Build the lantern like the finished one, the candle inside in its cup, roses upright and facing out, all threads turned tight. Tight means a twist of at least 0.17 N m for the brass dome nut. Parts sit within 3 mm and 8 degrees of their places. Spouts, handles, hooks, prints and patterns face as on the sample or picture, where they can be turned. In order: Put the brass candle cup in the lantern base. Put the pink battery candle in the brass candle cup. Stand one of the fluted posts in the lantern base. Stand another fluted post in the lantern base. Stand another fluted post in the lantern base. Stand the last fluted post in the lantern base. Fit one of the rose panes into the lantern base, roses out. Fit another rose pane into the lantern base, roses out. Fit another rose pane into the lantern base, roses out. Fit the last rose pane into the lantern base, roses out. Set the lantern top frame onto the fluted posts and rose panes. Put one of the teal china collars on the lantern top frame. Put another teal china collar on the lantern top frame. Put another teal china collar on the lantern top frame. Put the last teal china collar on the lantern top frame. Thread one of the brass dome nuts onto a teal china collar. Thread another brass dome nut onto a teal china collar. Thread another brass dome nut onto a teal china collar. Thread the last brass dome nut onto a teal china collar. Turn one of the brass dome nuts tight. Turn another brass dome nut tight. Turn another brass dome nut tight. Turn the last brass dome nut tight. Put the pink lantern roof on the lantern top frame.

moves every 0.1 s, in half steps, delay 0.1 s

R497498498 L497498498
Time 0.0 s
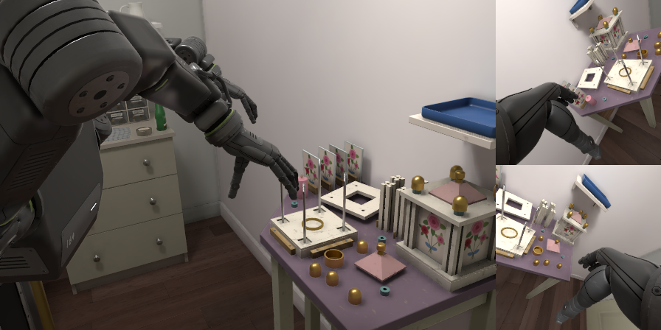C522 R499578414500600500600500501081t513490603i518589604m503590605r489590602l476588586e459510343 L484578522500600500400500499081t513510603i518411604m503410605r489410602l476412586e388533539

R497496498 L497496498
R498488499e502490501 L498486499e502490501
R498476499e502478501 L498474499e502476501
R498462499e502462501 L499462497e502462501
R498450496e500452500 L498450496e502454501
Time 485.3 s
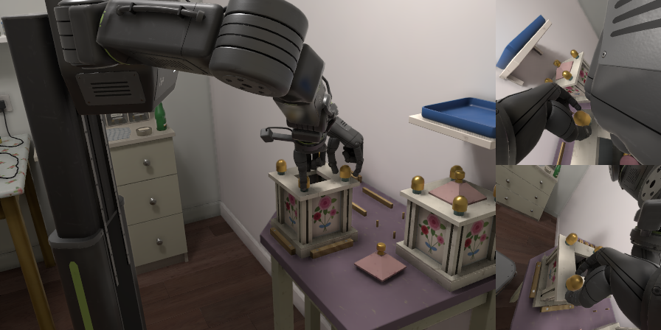C522 R521594459500600500514501599019t512517604i513561605m505537562r491534556l482533550e499514374 L546594468500600500412500547019t512483604i512439606m506463563r492466555l482467550e508545554

Rt500504500i500495500 Lt500495500i500506500
Rt500504501i500496500 L499500502502504501500t501490498i501510498m500500499r500500499l500500499
Rt500503501 L499500502500508500500t502479493i504521492m500500497r500500497l500500498
Rt500504499i500494498 L499498502500514500500t504468486i506531484
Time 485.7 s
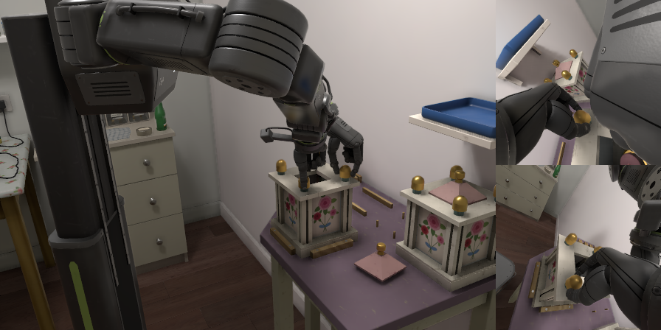C522 R522594459500600500514500599013t513521605i513557606m505537562r491534556l482533550e499514374 L546594469499600500413499549011t513477604i513444606m506463562r492466555l482467550e508545554

R497500501t501514496i502484495m500500498r500500498l500500498 L499498502500522500500t503469486m500500497l501500498e505484511
Rt502519493i503479492m500500497 L499498502500528500500t501475491i503524490m500500497r500500498l501500498
Rt502516495i503482494r500500497l501500498 L499498502500532500500t501475490i504525489r500500498
Rt503516495i503482494m500500497l501500498 L499498502498534499500t501472487i505527487m500500497r500500498l500500498
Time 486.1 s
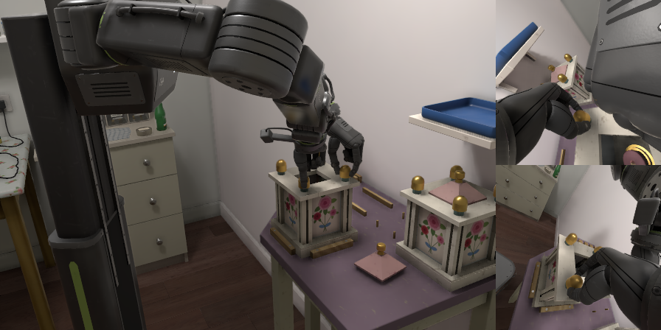C522 R522594459500600500514500599010t512523604i513555605m505537560r491534554l482533548e499515374 L545595469499600501419499559009t515476604i513446605m506463558r492466552l483467547e508543555

Rr500500498 L499498502498534499500t501469486i506530485r500500498l500500498
Rt503514496i502484495m500500497r500500498l500500498 L499498502498534499500t499469486m500500498r500500498
Rt502513496i501485495r500500498l500500498 L499498502500534500500t498470486m500500498r500500498l500500498
Rt502512497i501486496m500500497r500500498 L499498502500534500500m500500498
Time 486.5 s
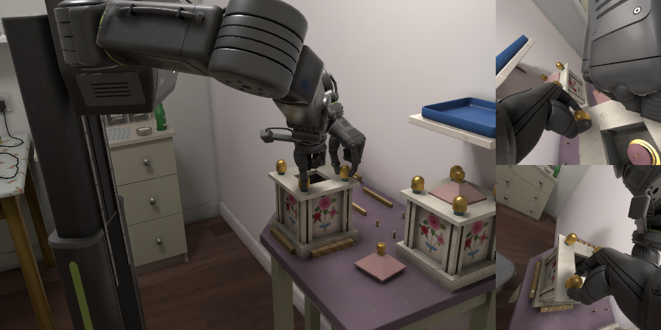C522 R522594459500600500514500599010t512523604i513555605m505537557r492534551l482533546e499515374 L545595469500600500432500574007t517475604i513446605m506463555r492466549l483467545e508540557

Rt502511497i501487496r500500498l500501498 L501498503500534500500
Ri502488497m500500498r500501498 L502498501500534500500t495471486i506530484m500499498r499499499l500499499
Rt503509498i502489497m500501498r500501498 L502498501500534500500
Rl500501499 L499498502500534500500e511478495
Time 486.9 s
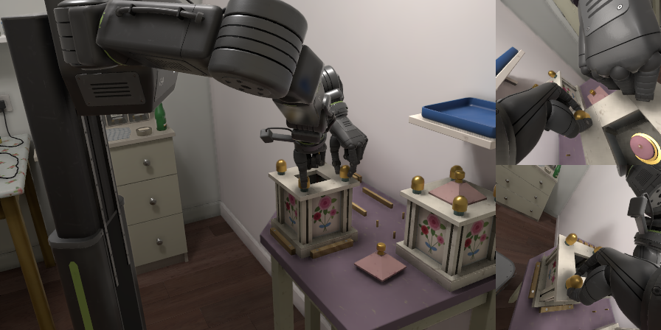C522 R522594459500600500514500599011t512523604i513555605m505537554r492534549l482533544e499515374 L545595469500600500447499585007t520474604i513446605m506462553r492466548l482466543e509538558

Rt502508498i501490497r500501499 L499498502500534500500
Rt502507498 L499496502498534499500t491472487i506531484r500499499l500499500
Ri501491498r500501499l500501500 L499496502498534499500
Rt501508498 L501496503500534500500
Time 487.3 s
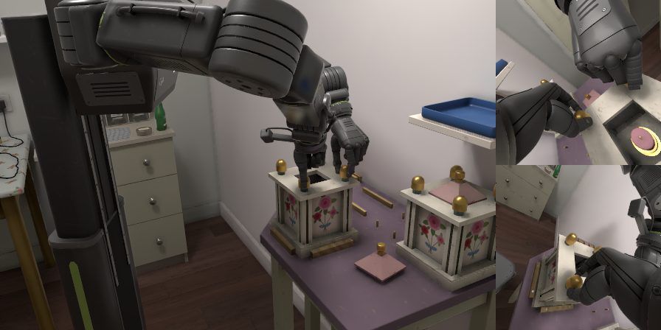C522 R522594459500600500514500599012t512522604i513555605m505538553r492535548l482534543e499515374 L545595468500600500464500593006t521473603i513446605m506462552r491465547l482465543e510535558

Rt502511498i502488497 L501498503500528500500t489472486i506531483r500499500
Rt501508498i502487496 L505498503501520498500t500475488i505526486
Rt499495502i500501500m500499507r500498506l501498505 L504498501500514500500t501481490i503517490
Ri498507501 L503498499500512500500t498509504i497488505m500501503r500500501l500501501
